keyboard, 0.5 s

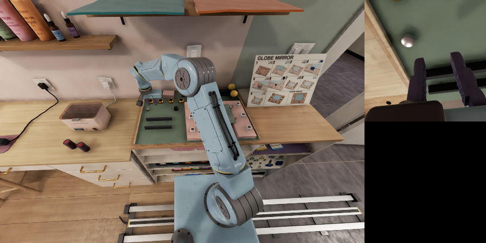R -192 500 529, 0 100 0, 100 0 4, 31. Base. Camera 577, 0 79 62, 100 0 0

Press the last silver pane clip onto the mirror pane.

> a31 f15
